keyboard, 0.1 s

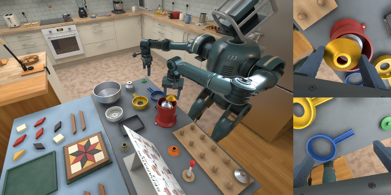R -21 567 1013, -1 100 0, -29 0 96, 110. L 125 542 657, 0 100 0, -96 0 29, 63. Base. Camera 779, -2 64 77, 100 4 0

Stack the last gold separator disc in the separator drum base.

L> a5 f3 w8 x10
